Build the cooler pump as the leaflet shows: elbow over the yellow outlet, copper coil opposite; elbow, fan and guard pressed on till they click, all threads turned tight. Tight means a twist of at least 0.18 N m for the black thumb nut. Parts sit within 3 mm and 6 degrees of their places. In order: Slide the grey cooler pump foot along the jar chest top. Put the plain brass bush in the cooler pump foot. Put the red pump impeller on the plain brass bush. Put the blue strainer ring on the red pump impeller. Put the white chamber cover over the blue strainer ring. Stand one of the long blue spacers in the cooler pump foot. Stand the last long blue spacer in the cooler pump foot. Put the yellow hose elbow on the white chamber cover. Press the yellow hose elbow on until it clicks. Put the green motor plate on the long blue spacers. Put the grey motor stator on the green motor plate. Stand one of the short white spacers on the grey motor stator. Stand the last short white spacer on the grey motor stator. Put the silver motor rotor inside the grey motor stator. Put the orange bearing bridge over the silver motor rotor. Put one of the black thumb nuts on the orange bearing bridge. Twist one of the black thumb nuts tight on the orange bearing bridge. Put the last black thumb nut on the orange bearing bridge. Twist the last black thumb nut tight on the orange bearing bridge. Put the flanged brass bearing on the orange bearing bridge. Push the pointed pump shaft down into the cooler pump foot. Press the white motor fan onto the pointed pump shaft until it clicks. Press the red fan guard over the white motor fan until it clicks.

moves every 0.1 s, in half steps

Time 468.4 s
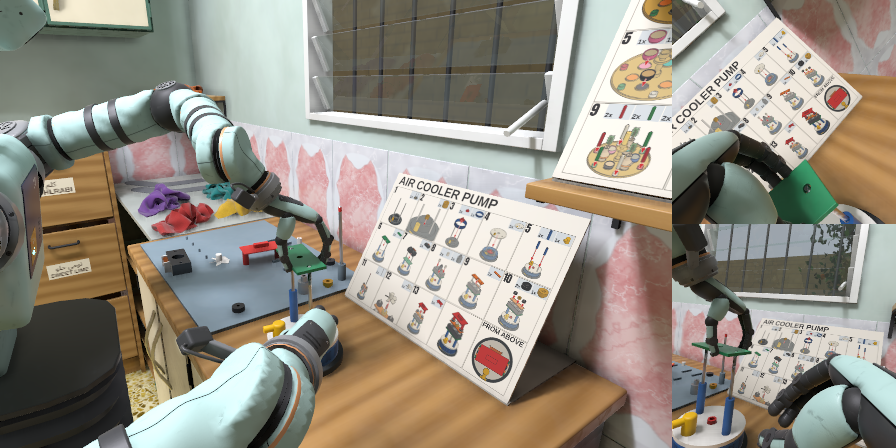C518 R489575363477566572571461559012t513527604i518552606m504552605e422566280 L489568407508599492408504460043t513489604i518434605m503433605e425512465

hold
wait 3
L497502503499498501500
L497510503497498503500
L497522503497498503500
L497528503
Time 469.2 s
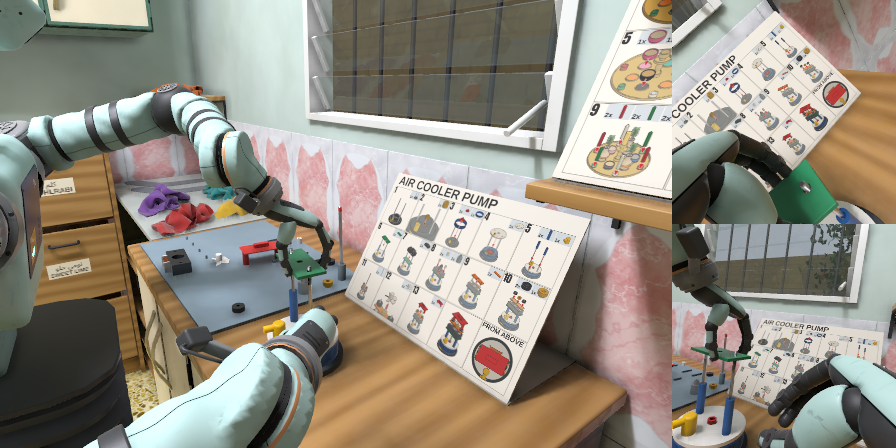C518 R489575363477566572571461559012t513527604i518552606m504552605e422566280 L489571407506599490409502459043t513489604i518434605m503433605e426514465

L497520503
L497508503
hold
L493498501
L494498500
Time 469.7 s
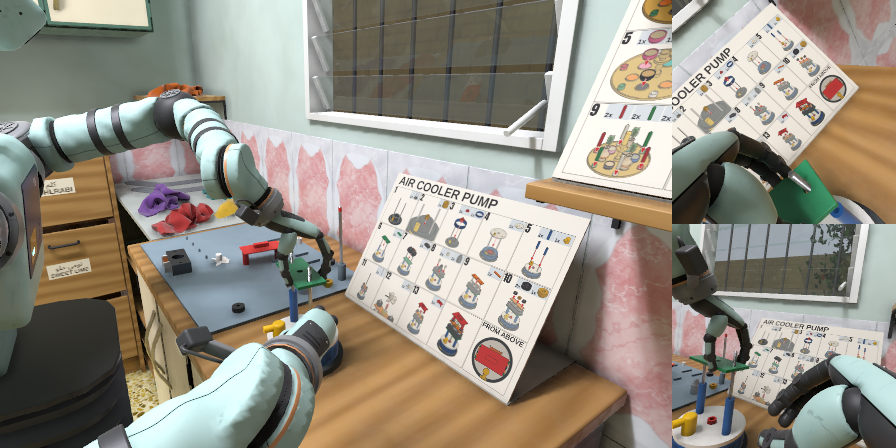C518 R489575363477566572571461559012t513527604i518552606m504552605e422566280 L489574407506599490409502459043t513489604i518434605m503433605e426516465

L496498499
L497498500
L499498499
L500498500
L499498504
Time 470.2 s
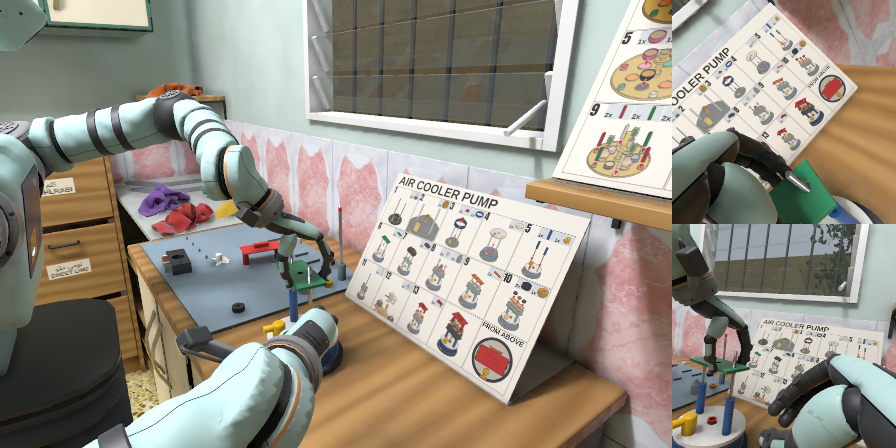C518 R489575363477566572571461559012t513527604i518552606m504552605e422566280 L489575407506599490409502459043t512489604i518434605m503433605e426516465

L497502503
L496504501
hold
L494498500
hold
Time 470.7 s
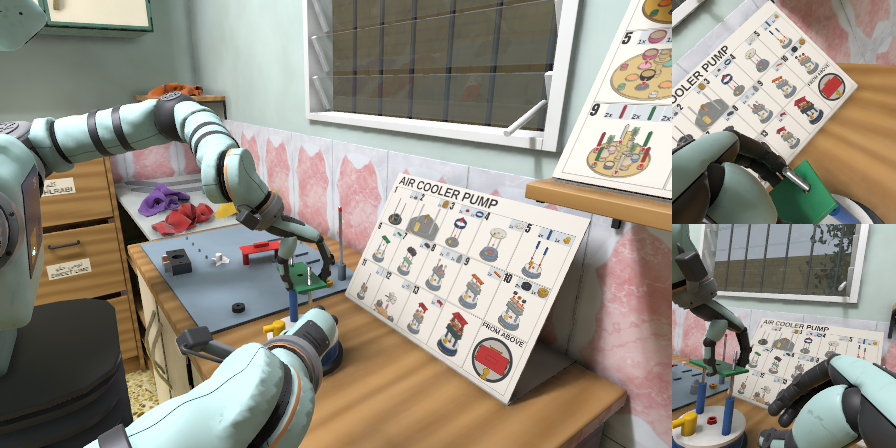C518 R489575363477566572571461559012t513527604i518552606m504552605e422566280 L489576407506599490409502459043t512489604i518434605m503433605e426517465

hold
L499518501
L499540501
L497544500
L497540500
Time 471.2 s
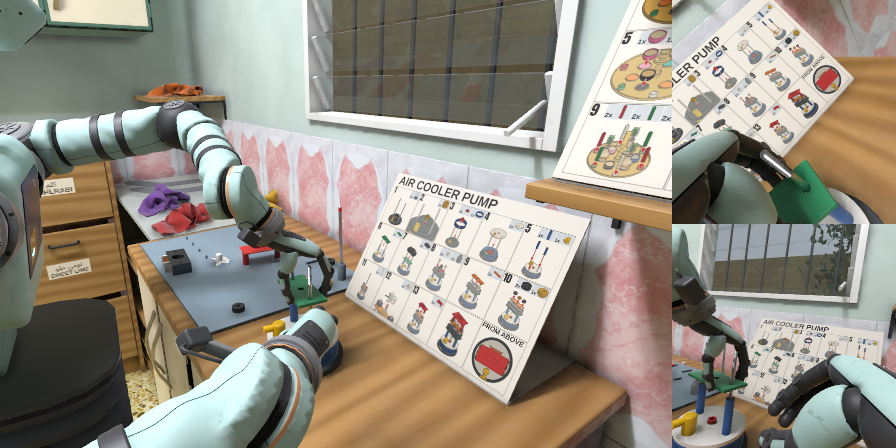C518 R489575363477566572571461559012t513527604i518552606m504552605e422566280 L489583407506599490409501459043t512489604i518434605m503433605e427521465

L496522501
hold
hold
hold
Lt500491499i500505499m500503499
L499498501t501500500i500501500m500501500
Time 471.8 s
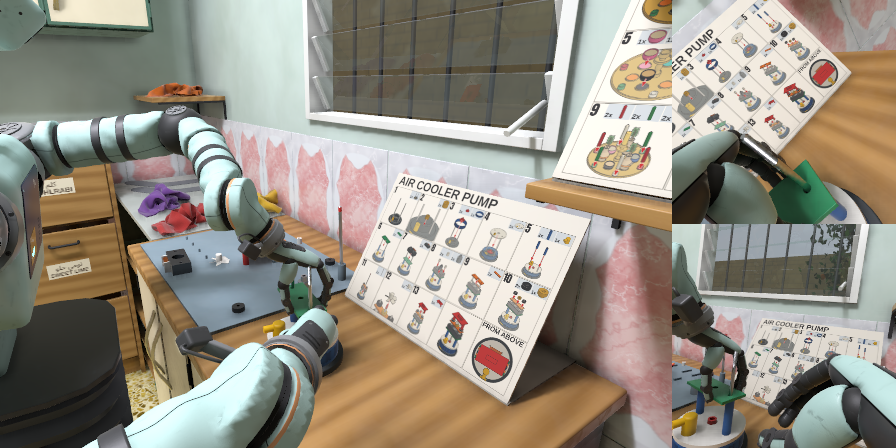C518 R489575363477566572571461559012t513527604i518552606m504552605e422566280 L489587407506599490409502459043t512489604i518433605m503433605e427523464

Lt500501500i500499500m500499500
L497496500t500501500i500498500m500498500
Lt500501500i500498500m500497500
Lt500502500i500497500m500497500
Lt500505500i500495500m500495500
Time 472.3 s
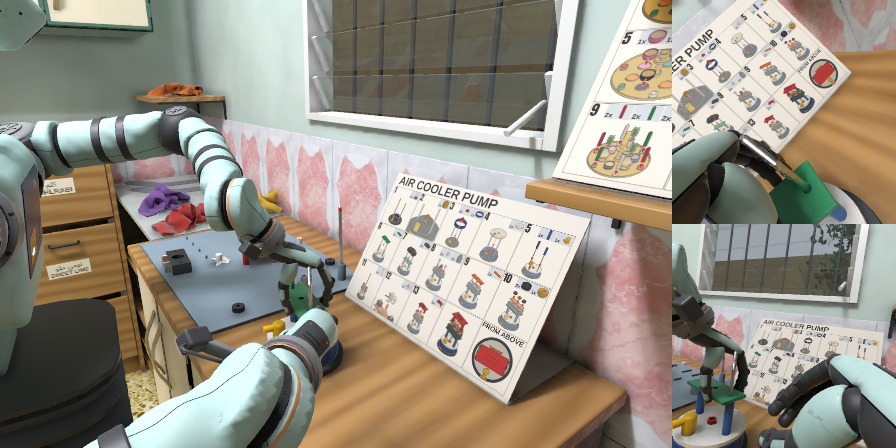C518 R489575363477566572571461559012t513527604i518552606m504552605e422566280 L489587407506599490409502459049t513492604i518431605m503430605e428523464

Lt500504500
Lm500498500
hold
hold
hold
L496478501
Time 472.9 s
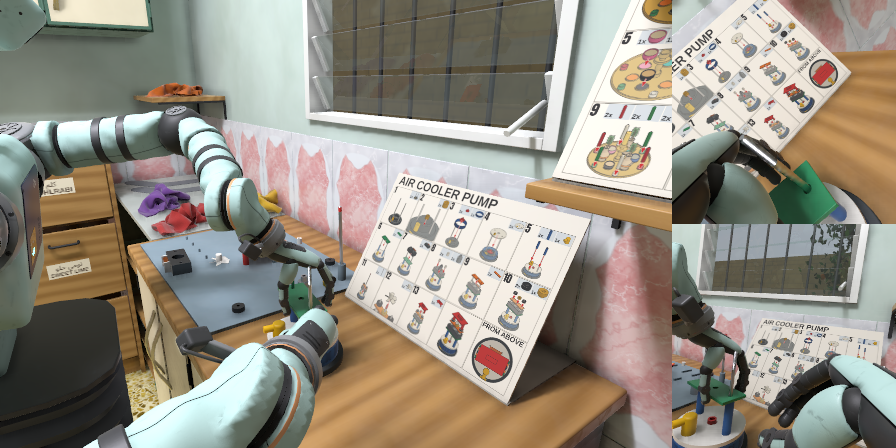C518 R489575363477566572571461559012t513527604i518552606m504552605e422566280 L489586407506599490409502459056t513495604i518426605m503426605e428523464

L497456503
L497438500
L497422500
L496418501
L497420503
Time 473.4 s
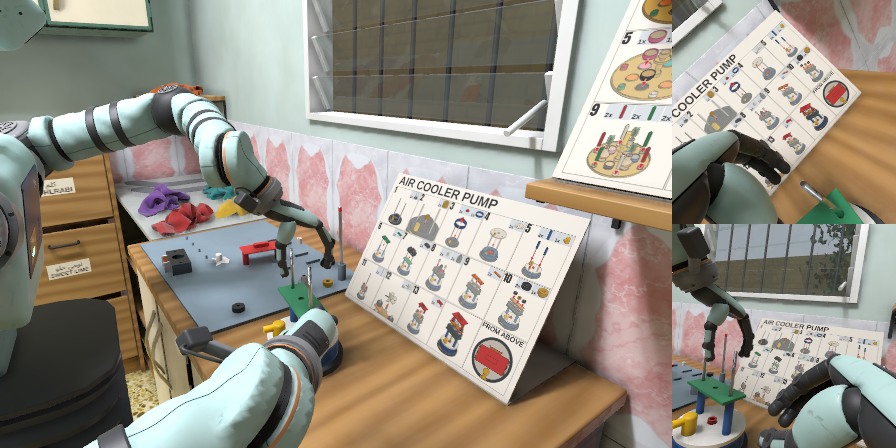C518 R489575363477566572571461559012t513527604i518552606m504552605e422566280 L489568407506599490409502459056t513495604i518426605m503426605e426514465

L499432501
L497450500
L497472500
hold
hold
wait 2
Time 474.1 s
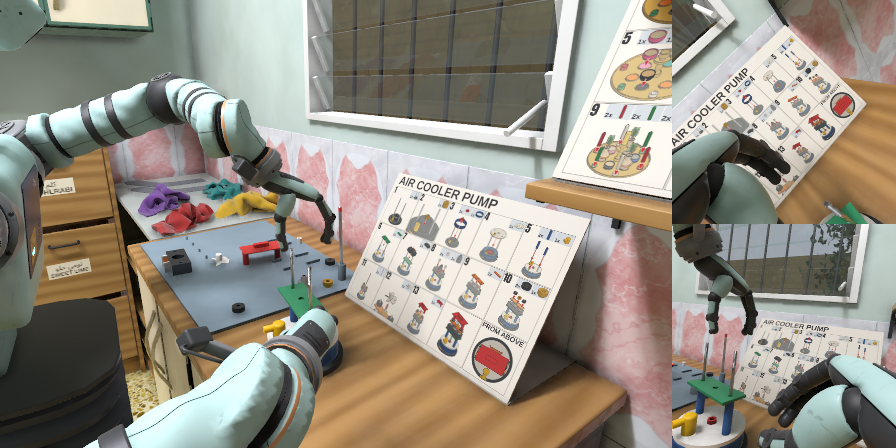C518 R489575363477566572571461559012t513527604i518552606m504552605e422566280 L489559407506599490409502459056t513495604i518426605m503426605e424508465

L496496501 B499500501
B492496506
B480488514
B468480522
B459476528
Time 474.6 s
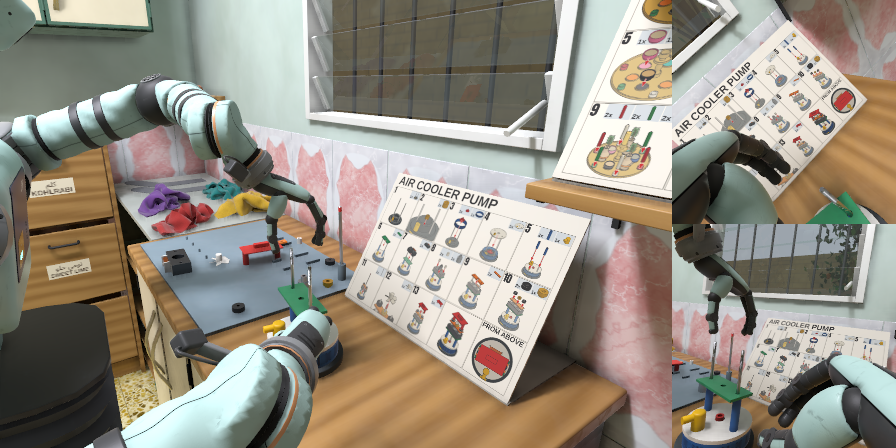C518 R486575362474566570568461562012t513527604i518552606m504552605e421566274 L484560406506599490411501455056t513495604i518426605m503426605e416508459

B455474530
B458475528
B466479524
B477486516
hold
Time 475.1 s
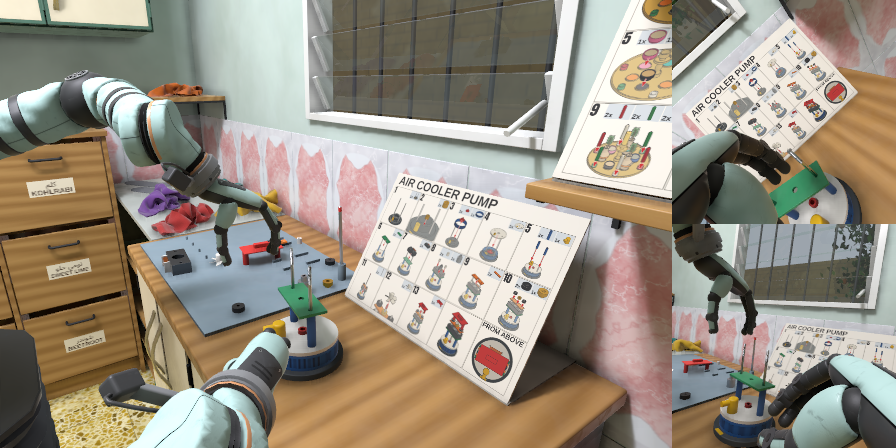C518 R476575350468565568562460568012t513527604i518552606m504552605e422565260 L470559394508599492415502447056t513495604i518426605m503426605e398508444

hold
hold
hold
hold
hold
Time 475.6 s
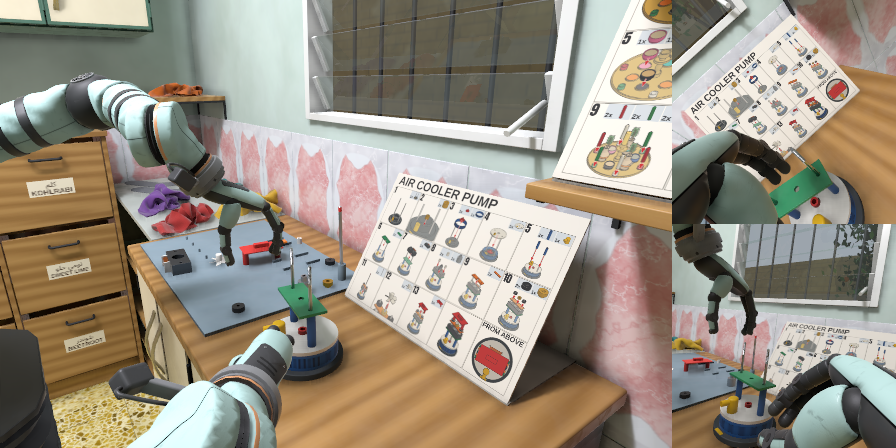C518 R477575353467566568562461568012t513527604i518552606m504552605e421566260 L471559396507599491415501447056t513495604i518426605m503426605e398508444

hold
hold
hold
hold
L481504522t500503500i500497500m500497500
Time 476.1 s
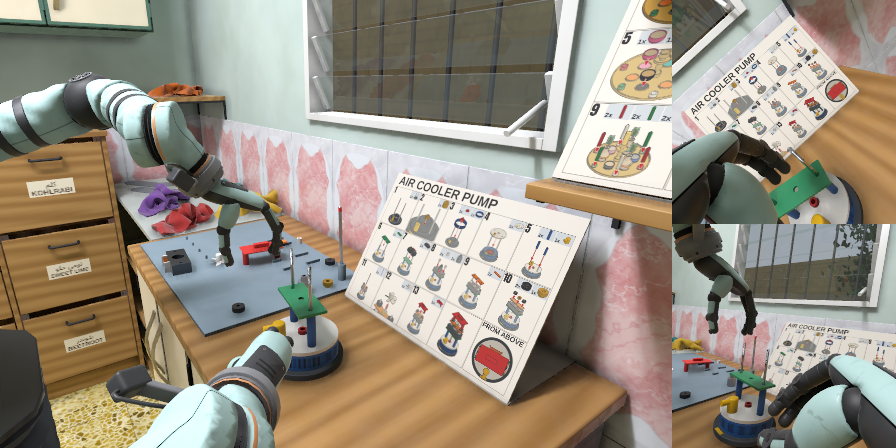C518 R477575352467566568562461568012t513527604i518552606m504552605e422566260 L471559396507599491415501447056t513495604i518426605m503426605e398508444

L466510545t500508500i500491500m500491500
L456516568501502502500t500510500i500490500m500489500
L448522581502502503500
L444524586502502503500
L444524586502502503500
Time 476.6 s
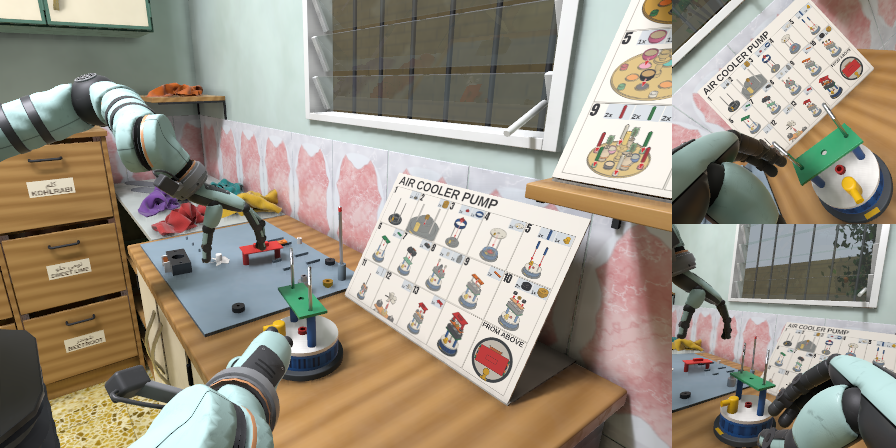C518 R476575352467566568562461568012t513527604i518552606m504552605e421566260 L459565414507599492415502448078t512506604i518416605m503415606e390508463

L444524586504502502500
L443524585504502502500
L443524585502502503500
L443524587
L444524589502502503500
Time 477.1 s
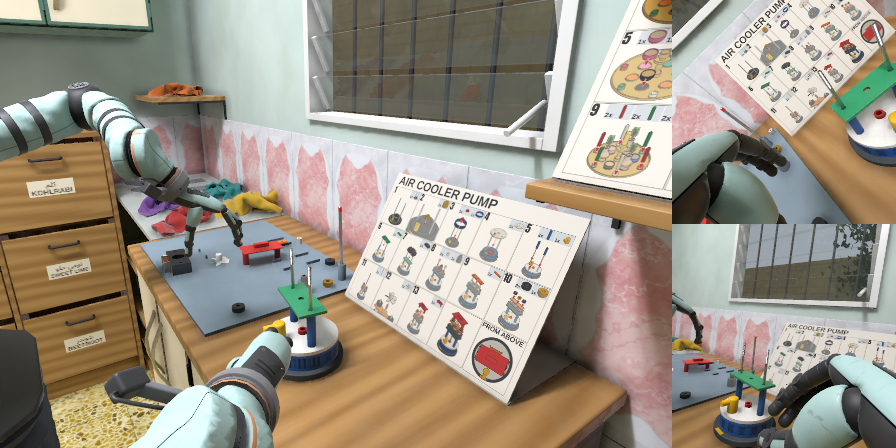C518 R476575352467566568562461568012t513527604i518552606m504552605e421566260 L444572437506600494414502450078t513506604i518416605m503415605e372513483

L444524586
L446524585502502503500
L444524586
L444524586502500503500
L443524585502502503500
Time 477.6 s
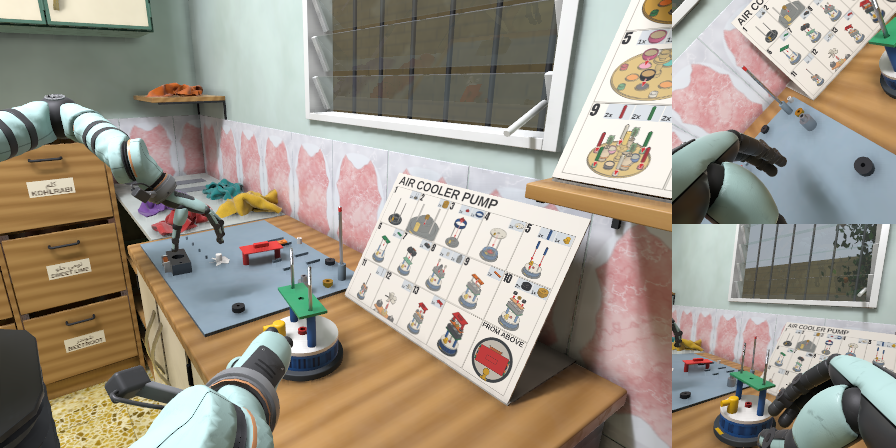C518 R476575352467566568562461568012t513527604i518552606m504552605e421566260 L430579461503600496413501451078t513506604i518416605m503415605e349518496

L443524585
L446524585504502502500
L446524585
L446524585501502502500
L446524585502502503500
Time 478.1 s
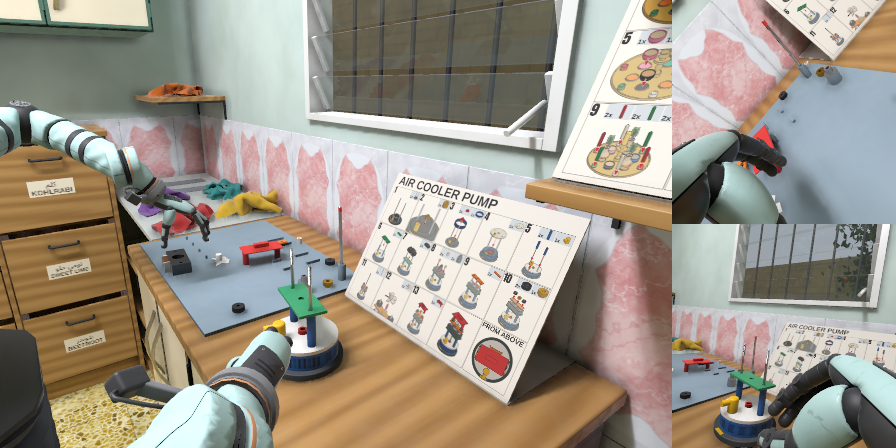C518 R476575352467566568562461568012t513527604i518552606m504552605e421566260 L415587485502600498411501454078t513506604i518416605m503415605e326522499

L446524585
L445522583503500500500
L447524579503502500500e456492491
L461530561
L476534538501500502500
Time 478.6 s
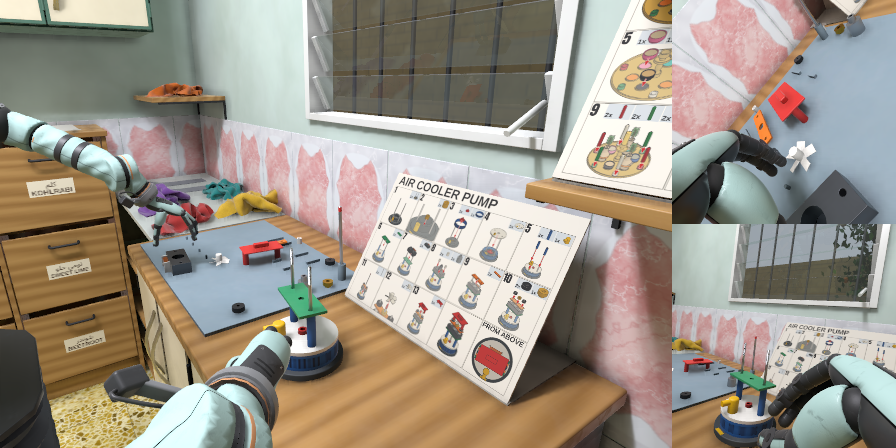C518 R476575352467566568562461568012t513527604i518552606m504552605e421566260 L402595506501600499411500455078t513506604i518416605m503415605e312521497

L486522518
hold
hold
hold
hold
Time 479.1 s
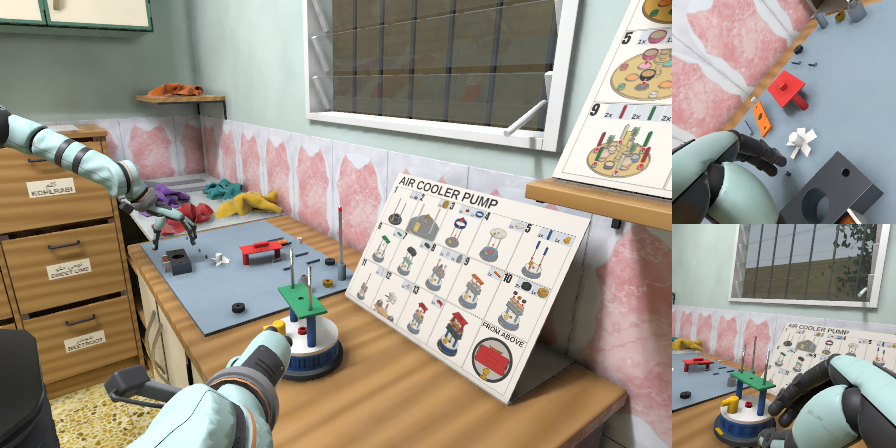C518 R476575352467566568562461568012t513527604i518552606m504552605e421566260 L400598509500600500411500455078t513506604i518416605m503415605e312522497

hold
L502498499
L502498496
L500498497
hold
hold
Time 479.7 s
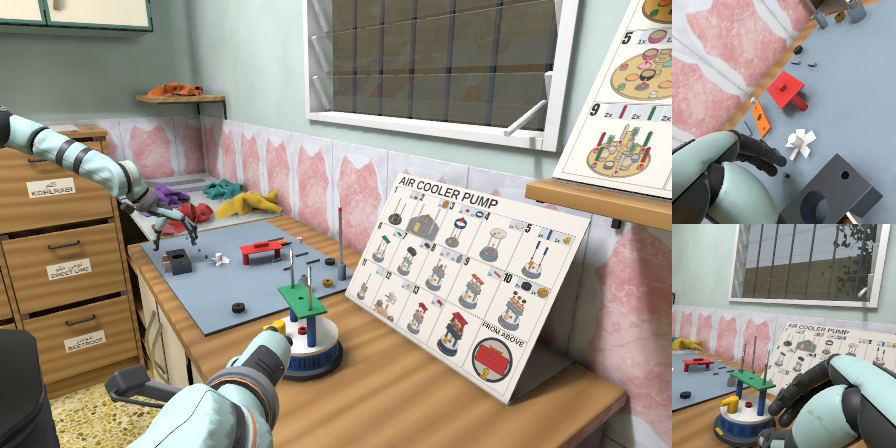C518 R476575352467566568562461568012t513527604i518552606m504552605e422566260 L401598509500600500411500455078t513506604i518416605m503415605e313522498

L497510500
L496524498
L496532498
L498534497
L498532497
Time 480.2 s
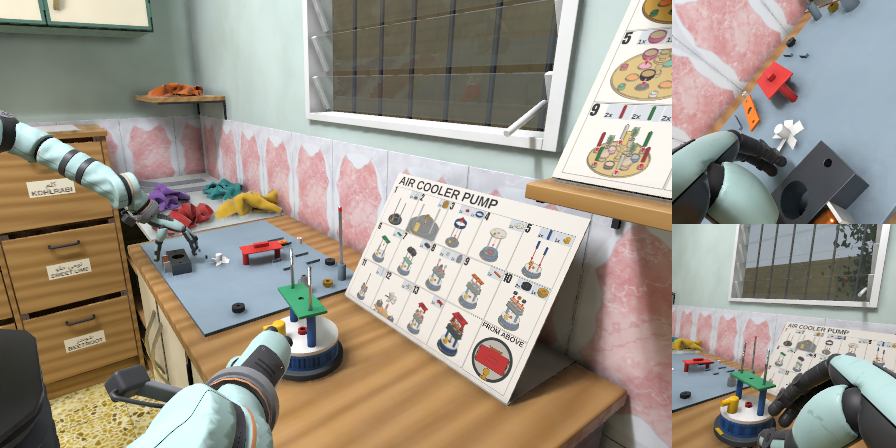C518 R476575352467566568562461568012t513527604i518552606m504552605e422566260 L400606508500600500411500455078t513506604i518416605m503415605e314526498

L496526498502498499500
L499514498
L499504498
hold
Lt500497500i500503500m500502500
Lt500495500i500506500m500504500
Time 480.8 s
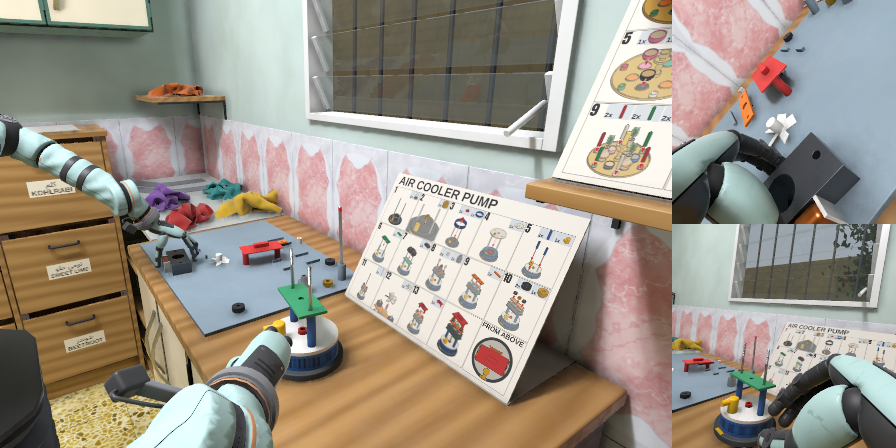C518 R476575352467566568562461568012t513527604i518552606m504552605e421566260 L400609508500600500411500454075t513504605i518418605m503416605e315528499

Lt500495500m500504500
Lt500495500i500505500m500504500
Lt500495500i500506500m500505500
Lt500495500i500506500m500505500
Lt500495500i500505500m500505500
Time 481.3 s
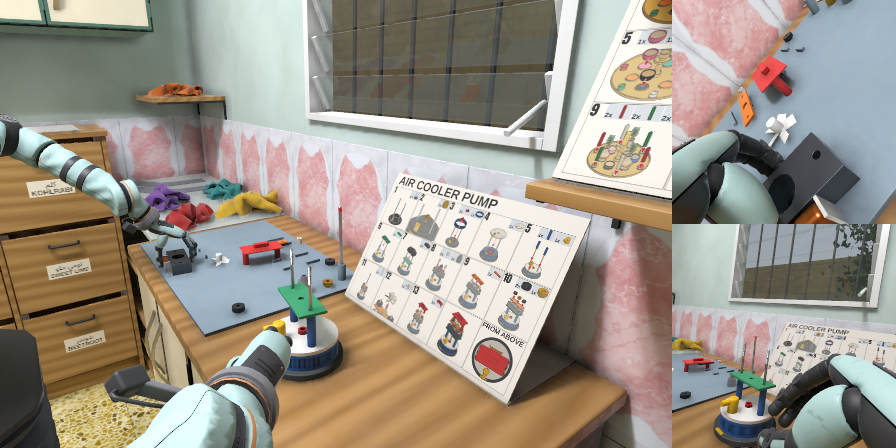C518 R476575352467566568562461568012t513527604i518552606m504552605e421566260 L400609508500600500411500454059t513497605i518427605m503423605e315528499

Lt500498500i500505500m500505500
Lt500501500i500501500m500505500
Lm500505500
Lm500505500
Lt500492500i500505500m500502499
Lt501476498i499515499m500507499
Lt502462493i499524496m500512497
Lt503460491i499526495m500514497
Lt503459490i499528494m500516497
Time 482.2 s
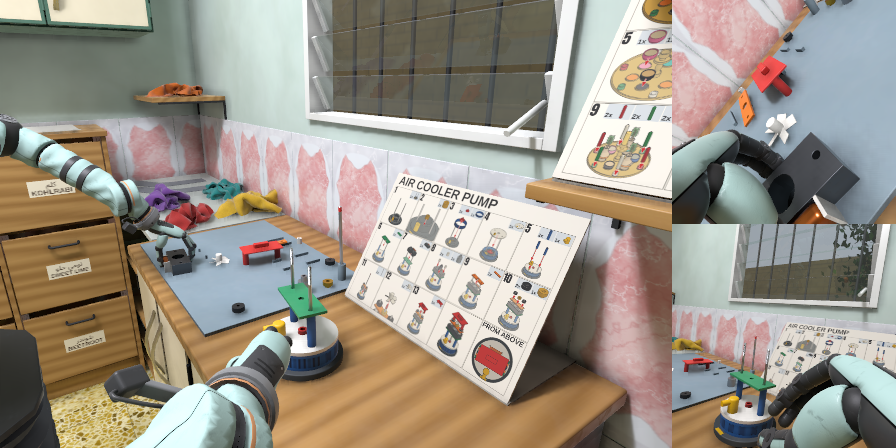C518 R476575352467566568562461568012t513527604i518552606m504552605e421566260 L400609508500600500411500454053t512495605i517430605m503429605e315528499

hold
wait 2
L502496496500490500500
L508494491500480500500
L516494488500472500500
L519492486500466500500
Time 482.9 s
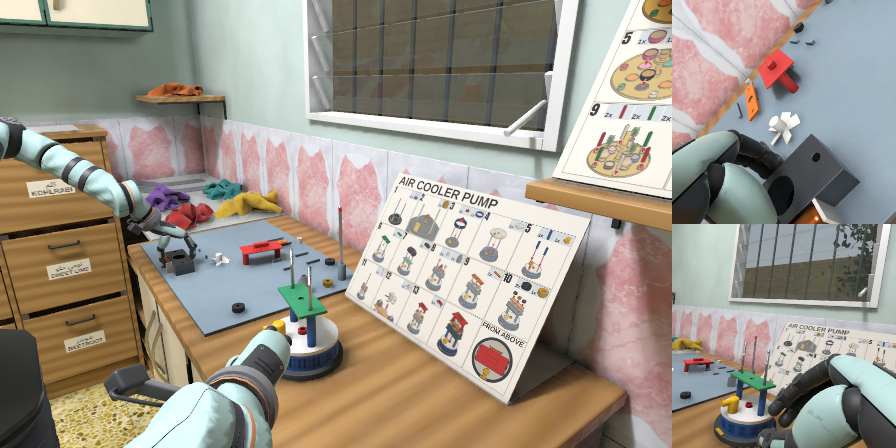C518 R476575352467566568562461568012t513527604i518552606m504552605e422566260 L402609507500600500418500443053t511495605i517430605m503429605e317530499

L520490483500464497500
L520488483502464499500
L520488483500464500500
L521486484502464499500
L521486484502464499500
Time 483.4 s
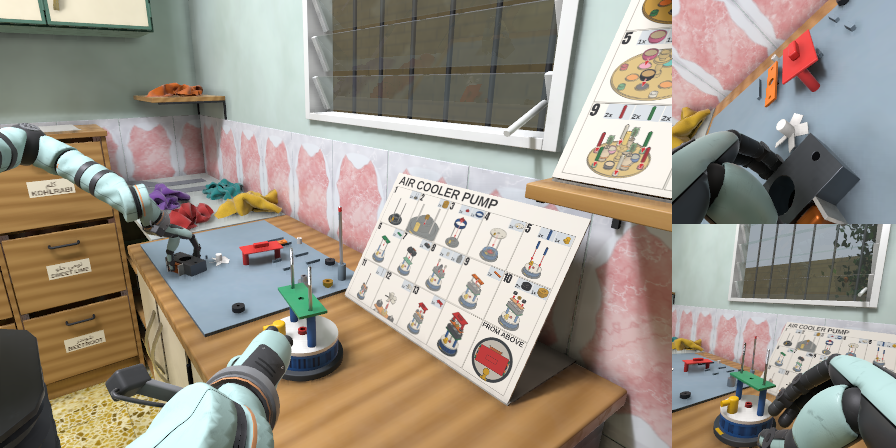C518 R476575352467566568562461568012t513527604i518552606m504552605e421566260 L408609503500600500442500418053t512495605i517430605m503430605e327534500

L520482483500464500500e552500499
L520482483500464500500
L521484484502464499500
L519488486501464502500
L518488484501464502500
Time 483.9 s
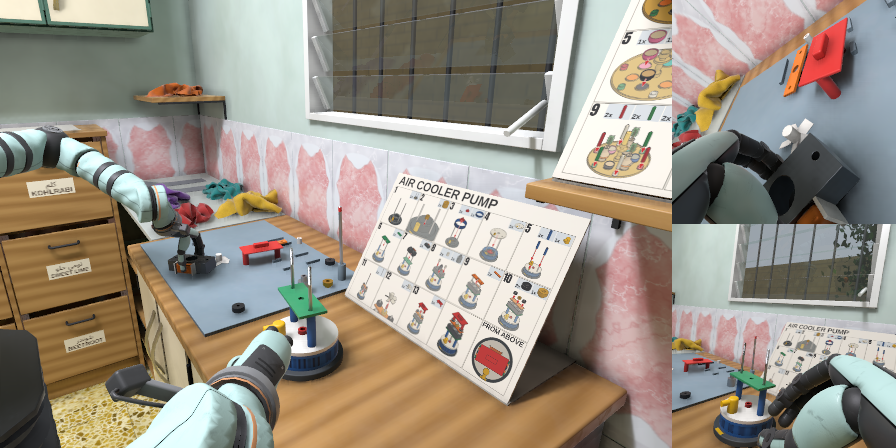C518 R476575352467566568562461568012t513527604i518552606m504552605e421566260 L413607499500600500474500403053t512495605i517430605m503430606e341535499

L518488484500464500500
L518488484500464500500
L516488485500464500500
L514488489500466500500
L508490491500470500500
